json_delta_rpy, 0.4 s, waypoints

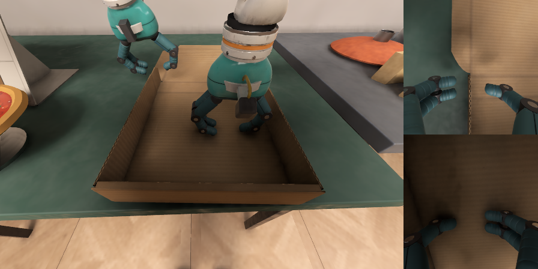R 377 -53 2, 1 1 -100, 2 100 1, 45, tips 0 -32 130, 12 30 131, -12 30 131. L 556 120 44, 29 -10 -95, -5 -99 9, 45, tips 0 31 130, 12 -31 130, -12 -30 130. Base. Head 0 50. Camera 184 0 218, 64 0 -76, 0 -100 0

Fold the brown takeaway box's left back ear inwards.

{"right": {"position": {"x": -0.6, "y": -0.7, "z": -7.2}, "rotation": {"roll": -0.7, "pitch": -0.1, "yaw": -0.3}, "grip": 0.36, "thumb": {"thumb_x": 0.0, "thumb_y": 1.5, "thumb_z": 1.6}, "index": {"index_x": 0.0, "index_y": 1.9, "index_z": 2.0}, "middle": {"middle_x": 0.0, "middle_y": 2.0, "middle_z": 2.0}}, "left": {"position": {"x": -0.8, "y": -33.7, "z": -17.0}, "rotation": {"roll": 1.0, "pitch": 1.0, "yaw": -3.6}, "thumb": {"thumb_x": 0.0, "thumb_y": 1.4, "thumb_z": 1.1}, "index": {"index_x": 0.0, "index_y": -0.1, "index_z": -0.1}, "middle": {"middle_x": 0.0, "middle_y": 0.3, "middle_z": -0.2}}, "base": {"forward": 0.5, "left": 0.0, "turn_left": 0.0}}
